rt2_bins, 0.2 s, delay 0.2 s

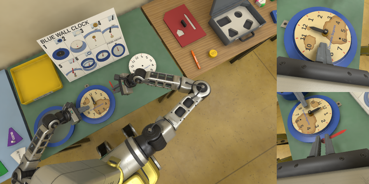R 375 -204 77, 27 66 -70, 93 -38 0, 12. L 392 -15 39, 0 -72 -70, -100 0 0, 0. Base. Camera 112 -181 961, 19 -14 -97, -59 -81 0

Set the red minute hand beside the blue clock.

0 128 126 109 128 128 128 254 128 128 128 128 128 128 255 128 128 128
